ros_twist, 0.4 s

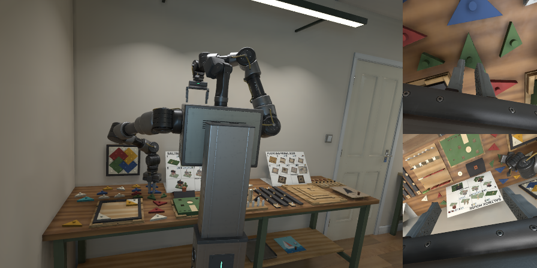R 381 65 1452, 0 0 -100, 0 100 0, 110. L 415 315 850, 0 0 -100, -38 -93 0, 19. Base. Camera -903 260 1434, 97 -18 -14, -17 -98 8

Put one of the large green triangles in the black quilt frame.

right_twist: {linear: {x: 0.000, y: 0.000, z: 0.000}, angular: {x: 0.00, y: 0.00, z: 0.00}}
right_gripper: {position: 0.110}
left_twist: {linear: {x: 0.002, y: -0.001, z: -0.050}, angular: {x: 0.00, y: 0.00, z: 0.00}}
left_gripper: {position: 0.019}
cmd_vel: {linear: {x: 0.000, y: 0.000}, angular: {z: 0.000}}
